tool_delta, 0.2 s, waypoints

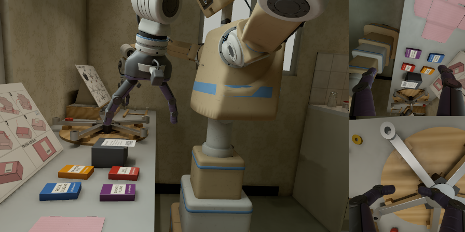R -267 216 1318, 1 100 0, -3 0 -100, 42, tips 0 -30 130, 0 29 131. L -63 107 502, -11 95 29, -94 0 -34, 126, tips 0 75 146, 0 -74 147. Base. Camera 1125, 1 19 98, 100 -6 0

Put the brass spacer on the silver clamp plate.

R532446505500500505501t500500500i500500500 L500500500 B500500500
